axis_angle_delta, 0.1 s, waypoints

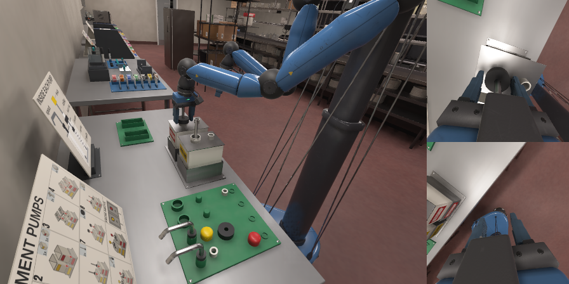R 373 -340 224, 15 -6 -99, -35 -94 1, 54. L 567 -100 178, 5 -12 -99, -91 -41 0, 61. Base. Camera 591 757 589, -17 -84 -52, -99 14 9

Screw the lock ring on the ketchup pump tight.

right position: 0.0 0.0 0.0; rotation: -0.01 0.13 0.99 0.1
left position: 0.0 0.0 0.0; rotation: 0.08 0.07 0.99 35.4
base: 0.0 0.0 0.0
